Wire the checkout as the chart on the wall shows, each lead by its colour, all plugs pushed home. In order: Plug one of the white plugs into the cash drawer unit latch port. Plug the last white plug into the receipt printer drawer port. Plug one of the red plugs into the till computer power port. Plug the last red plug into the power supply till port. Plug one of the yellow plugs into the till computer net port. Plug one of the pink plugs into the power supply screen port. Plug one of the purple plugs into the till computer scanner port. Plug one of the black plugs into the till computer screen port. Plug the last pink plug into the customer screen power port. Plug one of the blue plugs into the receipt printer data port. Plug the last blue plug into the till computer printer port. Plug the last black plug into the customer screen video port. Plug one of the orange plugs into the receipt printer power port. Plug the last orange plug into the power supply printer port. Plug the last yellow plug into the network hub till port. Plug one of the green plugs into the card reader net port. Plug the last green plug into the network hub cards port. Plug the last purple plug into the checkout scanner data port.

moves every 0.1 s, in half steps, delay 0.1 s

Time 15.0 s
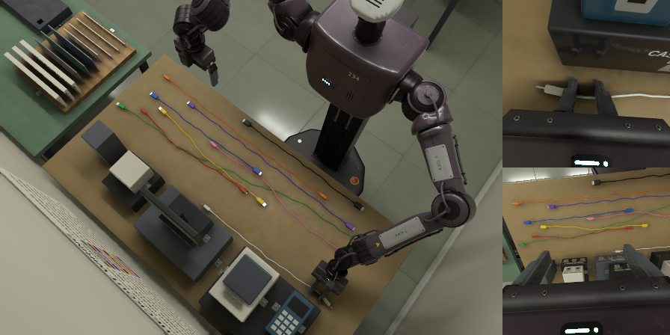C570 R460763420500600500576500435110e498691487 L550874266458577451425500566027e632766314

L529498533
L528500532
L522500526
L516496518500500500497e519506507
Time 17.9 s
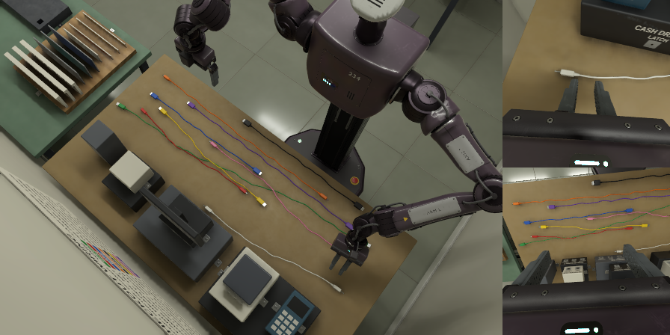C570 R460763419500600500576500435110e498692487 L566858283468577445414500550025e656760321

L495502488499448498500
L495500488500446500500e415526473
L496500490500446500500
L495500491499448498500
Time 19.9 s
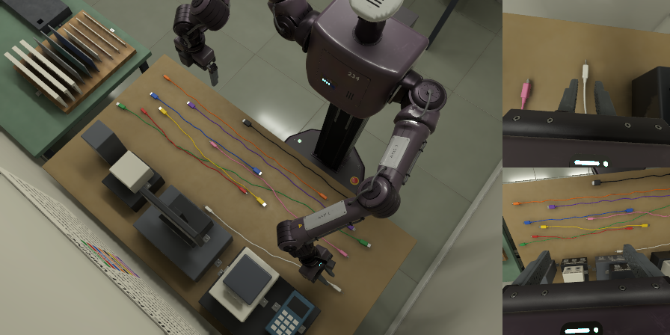C570 R460763420500600500576500435110e498691487 L561861277550576459437500422025e582763321

L543546470
L540544473
L527536485
L509524498
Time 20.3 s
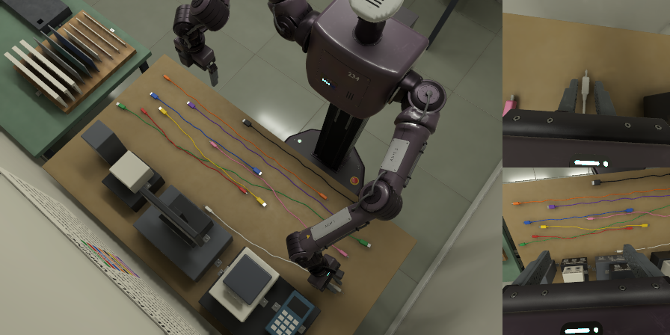C570 R460763419500600500576500435110e498691487 L570871270551577461438501421025e585768320

L500514503
L501508502
hold
L503500500
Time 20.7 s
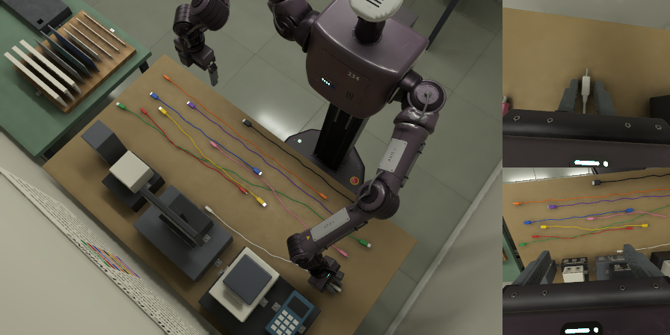C570 R460763420500600500576500435110e498691487 L570874270550577460438500422025e584772322

L503498500498500501476
hold
hold
L503500503
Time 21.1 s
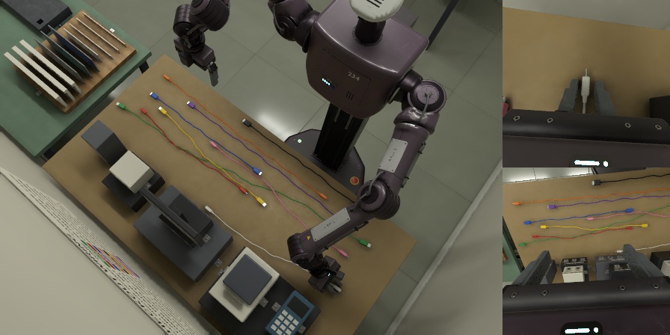C570 R460763420500600500576500435110e498691487 L570874270550577460438500422025e584772322

hold
hold
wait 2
L494472500500514500500
L484446500502530499500
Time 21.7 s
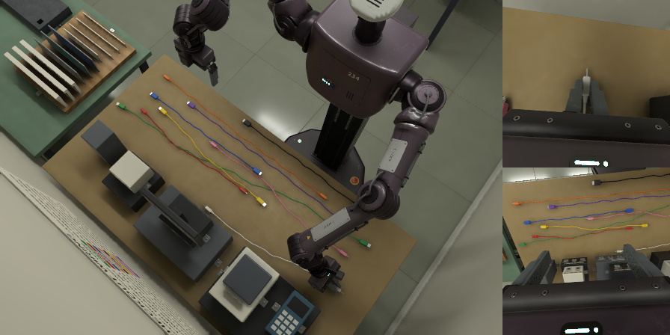C570 R460763420500600500576500435110e498691487 L570874270550577460438500422011e584772322

L474446507500542500500
L466460516500550500500
L462472523500554500500
L459482526500556500500e536484487
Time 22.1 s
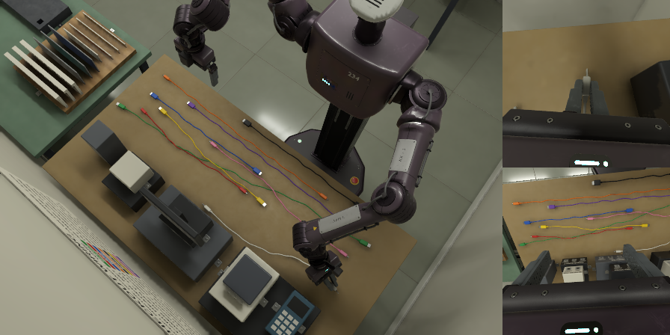C570 R460763420500600500576500435110e498691487 L564864272536577447417500444011e591759316

L457490527500556500500e548500485
L457494530500556500500e556512485
L455494531500556500500e552506486
L457492530501556502500e547494493
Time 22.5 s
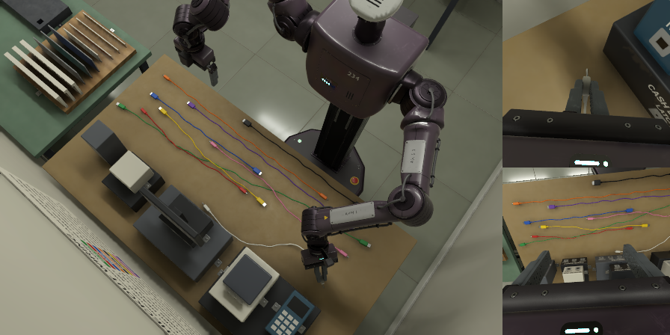C570 R460763420501600500576500435110e498691487 L554861278511577437401501484011e601757313

L455492531501556502500e549492492
L455494534500556500500e552500492
L455496537500556500500e551508498
L454500532501554502500e548514500
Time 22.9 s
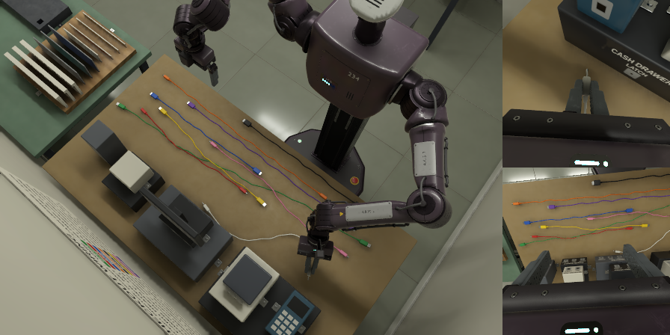C570 R460763420500600500576500435110e498692487 L543860284484577438404501527011e612757311

L451518527501554502500e533520501
L452534518501548502500e515530502
L466540503500530503500e497536505
L481538493e486530505
